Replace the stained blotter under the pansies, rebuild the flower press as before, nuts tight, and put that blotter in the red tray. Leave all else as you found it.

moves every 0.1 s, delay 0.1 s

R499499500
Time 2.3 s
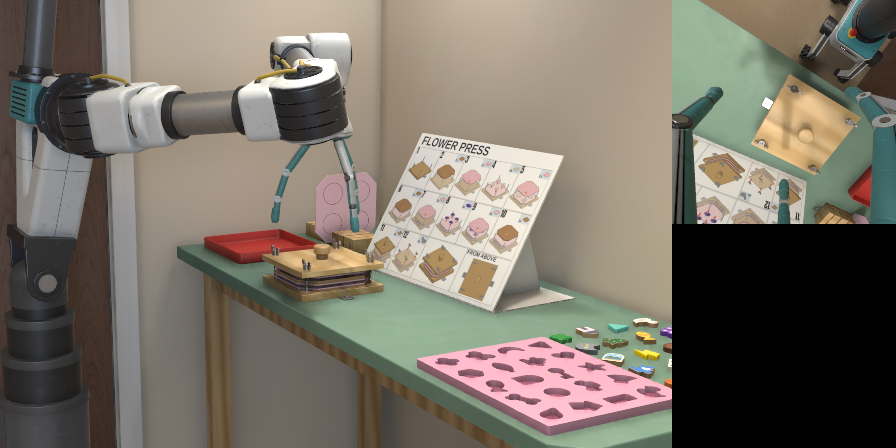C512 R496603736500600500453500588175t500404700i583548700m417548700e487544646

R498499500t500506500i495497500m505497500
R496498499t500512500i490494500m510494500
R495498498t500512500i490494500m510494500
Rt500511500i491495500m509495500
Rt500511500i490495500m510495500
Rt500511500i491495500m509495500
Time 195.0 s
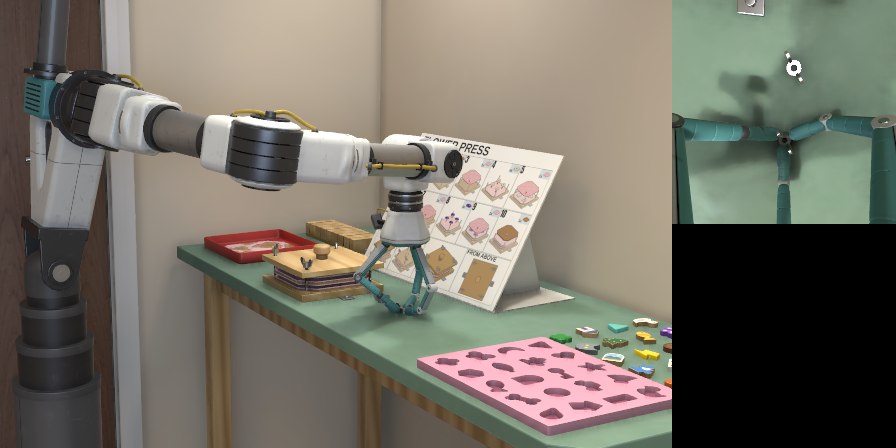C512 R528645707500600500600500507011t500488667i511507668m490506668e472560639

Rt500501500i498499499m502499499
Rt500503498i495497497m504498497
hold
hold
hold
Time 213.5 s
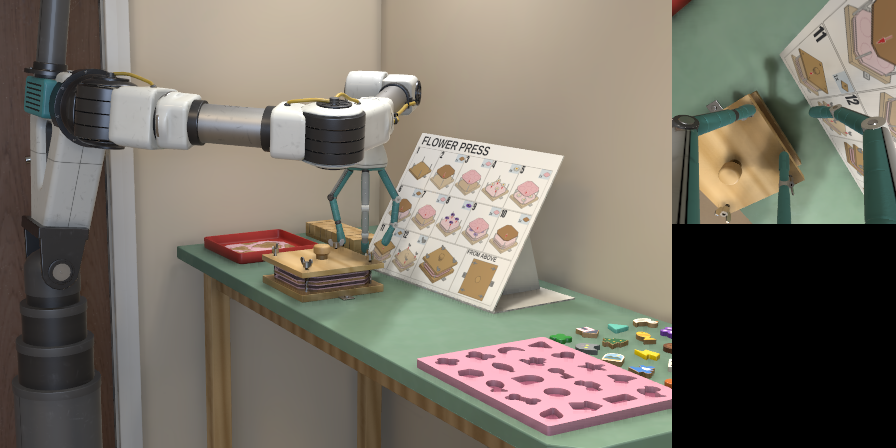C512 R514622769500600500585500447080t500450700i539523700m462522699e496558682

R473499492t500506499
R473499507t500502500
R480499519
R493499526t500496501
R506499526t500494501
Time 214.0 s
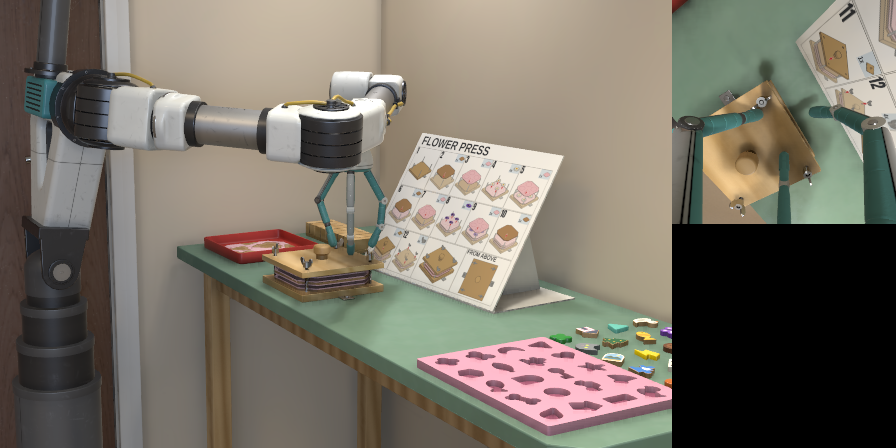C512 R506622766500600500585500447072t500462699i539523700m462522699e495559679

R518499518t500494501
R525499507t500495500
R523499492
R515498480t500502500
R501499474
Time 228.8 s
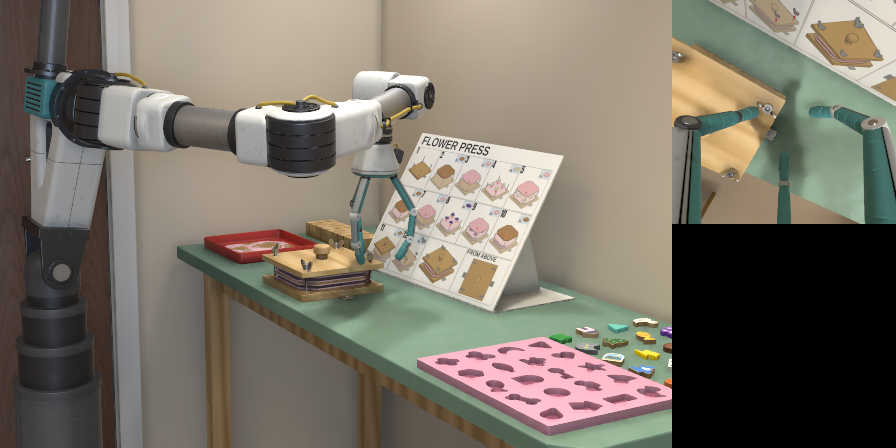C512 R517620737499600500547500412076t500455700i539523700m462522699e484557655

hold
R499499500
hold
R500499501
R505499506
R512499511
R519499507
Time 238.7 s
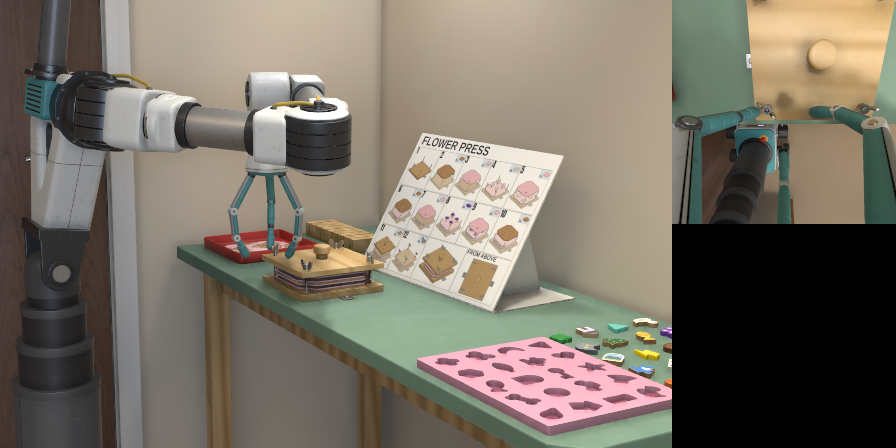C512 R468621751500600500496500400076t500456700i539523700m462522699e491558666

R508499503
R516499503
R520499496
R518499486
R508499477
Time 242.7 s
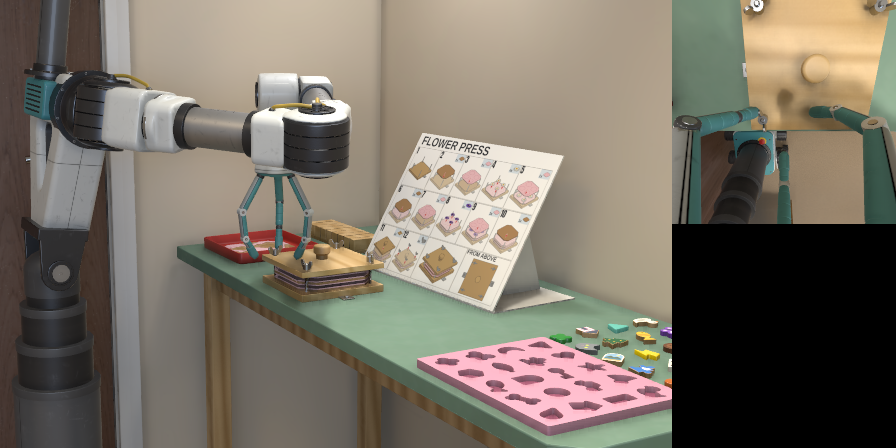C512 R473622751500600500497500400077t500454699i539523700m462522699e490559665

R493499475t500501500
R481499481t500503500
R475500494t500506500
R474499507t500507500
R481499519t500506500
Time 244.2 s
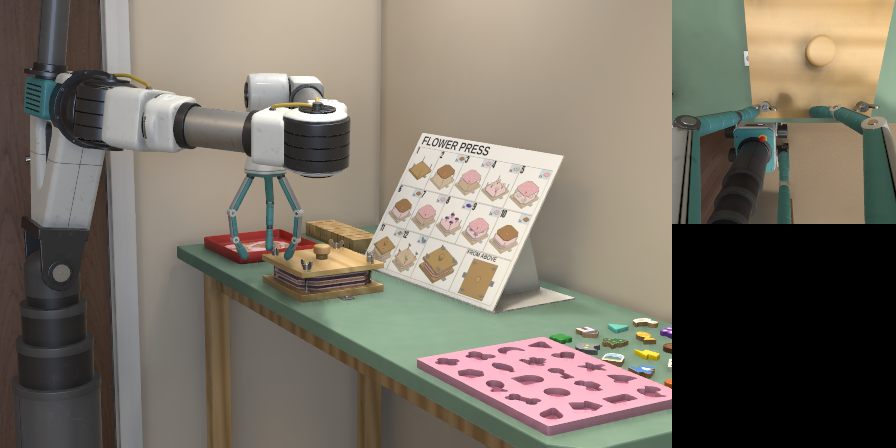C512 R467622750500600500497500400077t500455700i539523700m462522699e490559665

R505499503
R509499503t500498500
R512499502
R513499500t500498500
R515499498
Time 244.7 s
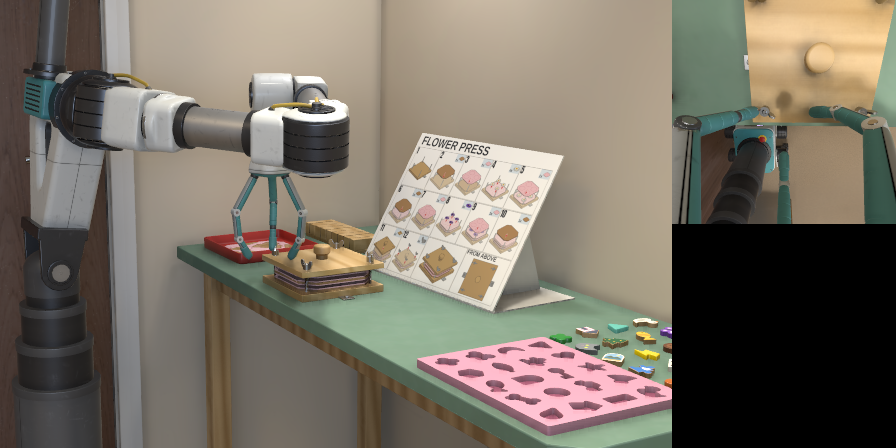C512 R469621750499600500498500400077t500454700i539523700m462522699e490559665

R515499498t500499500
R515499498
R514500499t500502500
R513500499t500503500
Rt500504500
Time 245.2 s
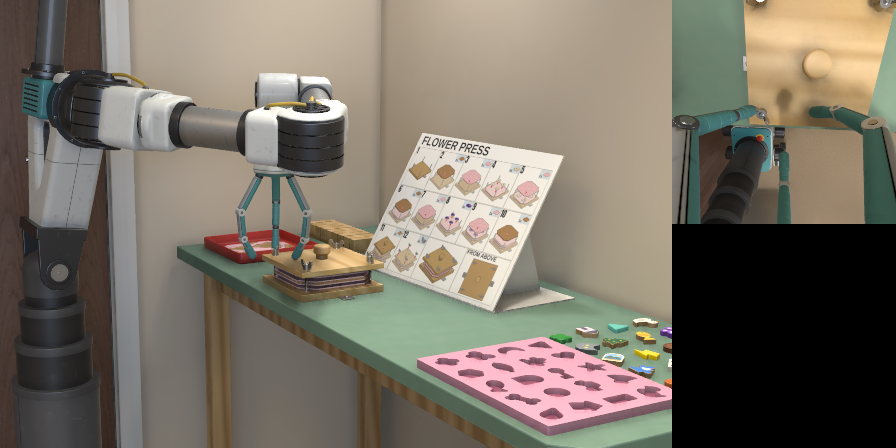C512 R471621750498600500501500400079t500451700i539523700m462522699e489559663

Rt500505500
Rt500506499
Rt500507499
R511499500t500508499
R505499501t500509499
R499499503
R495499504t500509499
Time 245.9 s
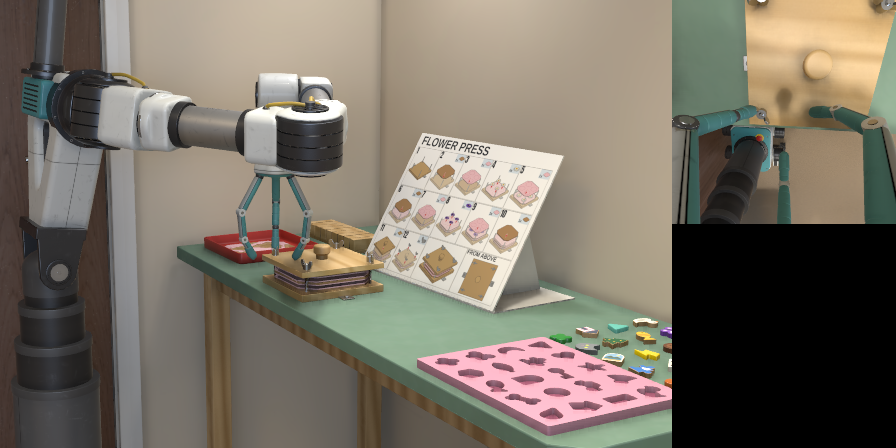C512 R471622750498600500502500400078t500452699i539523700m462522699e489559663

R492496504t500508500
R492488503
R494477500t500503500i501500500m498501500e502488503
R500465495t500493500i506503500m494504500e498482496
R506457489t500484500i510506500m490506500
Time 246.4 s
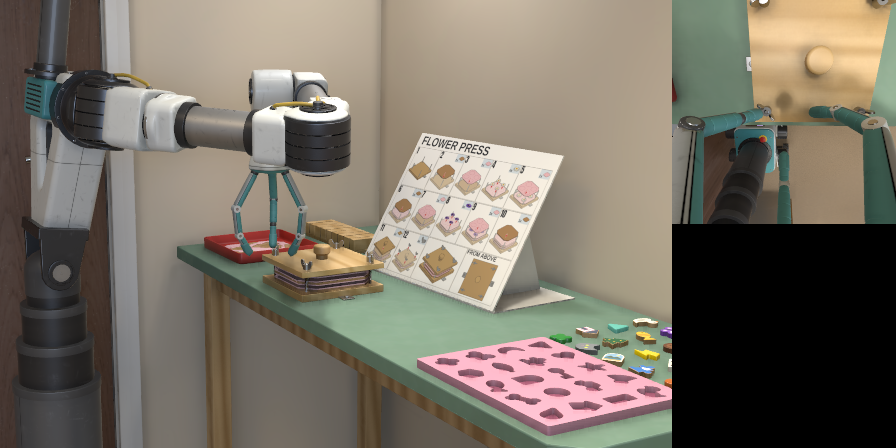C512 R469619751500600500497500400073t500461699i539523700m461522699e491558666

R515457477t500485500
R522462465
R527467457
R529470454
R530471454
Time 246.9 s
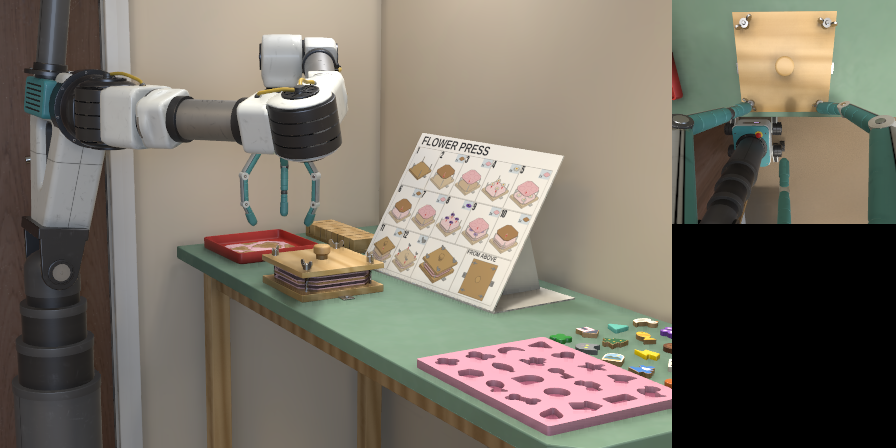C512 R476603741500600501496501400099t500444699i548528700m452528699e484551655

R530472454
R530471454
R529472456
R525476462
R519482471
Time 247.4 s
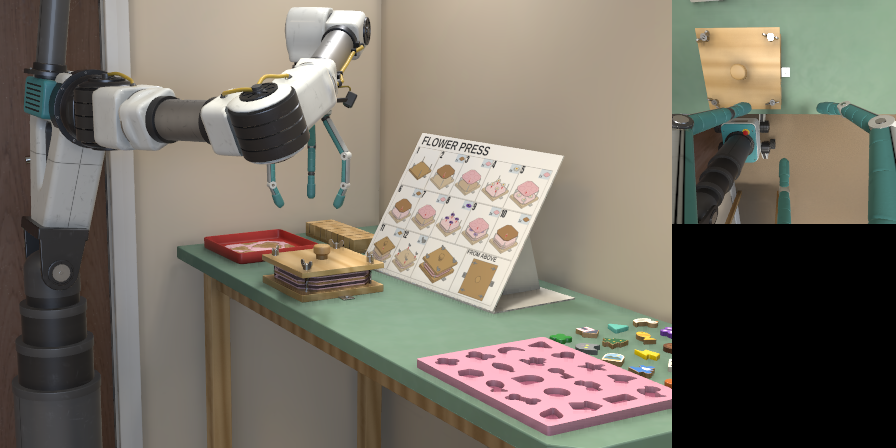C512 R489591721500600501496501400099t500444699i548528700m452528699e472549639

R511489483
hold
R500497499
hold
hold
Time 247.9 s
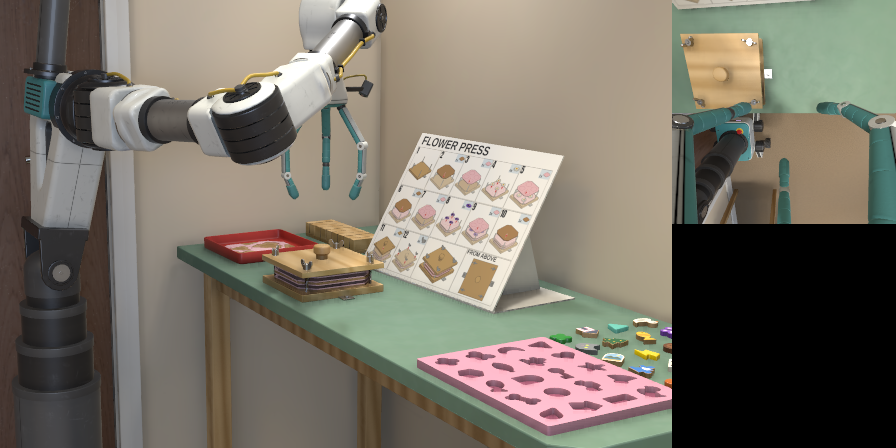C512 R494586713500600500496500400099t500444699i548528700m452528699e468549636

hold
hold
hold
hold
hold
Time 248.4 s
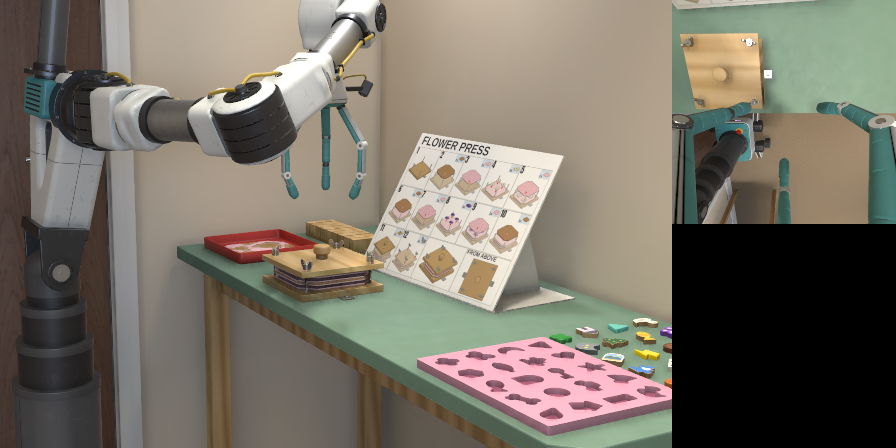C512 R494586713500600500496500400099t500444699i548528700m452528699e468549636

hold
hold
hold
hold
hold
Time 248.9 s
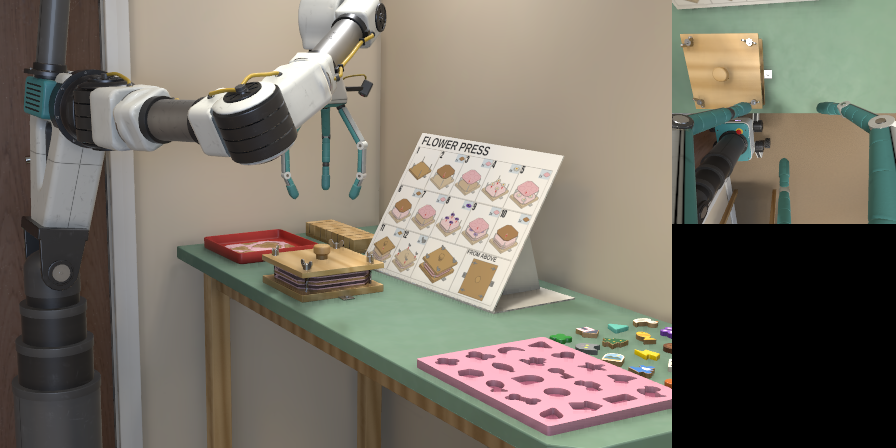C512 R494586713500600500496500400099t500444699i548528700m452528699e468549636

done
